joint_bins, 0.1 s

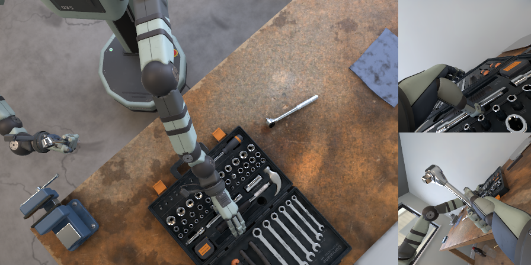R joints 70 33 91 79 -16 -55 7, 488 18 172, -68 66 32, 68 73 -5, 0, tips 54 81 66, 19 36 48, 4 36 44, -10 35 41. L joints 102 9 -19 55 16 23 43, 743 473 61, 63 22 -75, -53 -58 -62, 81, tips 13 9 103, 18 -88 105, 4 -89 105, -10 -90 103. Torso joints 725. Camera 568 378 984, -11 -1 -99, -6 100 0

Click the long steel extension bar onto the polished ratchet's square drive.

128 128 128 128 128 128 128 0 128 128 128 128 128 128 128 128 128 128 128 128 128 128 128 128 128 128 128 224 128 128 128 128 128 128 128 128 128 128 128 128 128
